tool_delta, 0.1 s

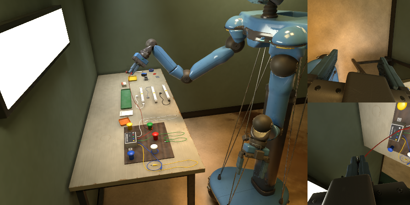R -182 512 1435, -63 64 -44, 68 73 9, 7. L 360 767 763, -25 91 -33, -97 -24 6, 94. Base. Camera 1706, -3 46 89, 100 7 0

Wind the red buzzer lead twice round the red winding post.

R534501461505497498493 L500500500500500500500 B500500500
